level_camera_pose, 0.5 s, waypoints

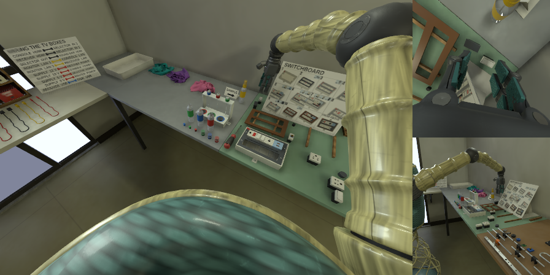R 360 465 793, -3 100 -1, 19 2 98, 50. Base. Camera 602, 0 77 63, 100 0 0
R590616448497600499519502598050 B500500500

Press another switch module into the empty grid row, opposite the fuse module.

R590634456500600499540501592051
